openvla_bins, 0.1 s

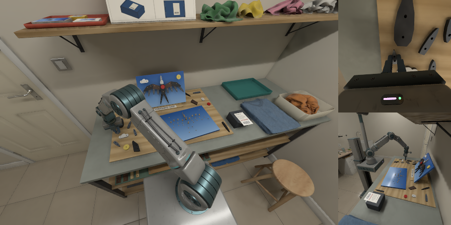R -374 136 816, 1 68 73, 93 -27 24, 12. Base. Head -14 47. Camera 1543, 0 -68 -73

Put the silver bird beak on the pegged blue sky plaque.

128 125 125 128 128 128 0 128 128 128 128 128
